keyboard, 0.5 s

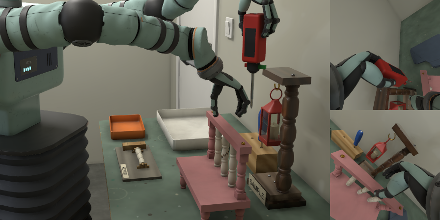R 158 331 1049, -1 100 1, 98 1 18, 46, tips 13 10 105, 18 69 106, 4 69 105. L 204 122 985, 2 100 1, -77 1 64, 36, tips 13 -12 104, 17 -61 105, 3 -61 105. Base. Camera 1415, 0 30 96, 100 0 0

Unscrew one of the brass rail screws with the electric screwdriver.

R> s1 k1 L> a20 f43 s55 e7 j2 x15
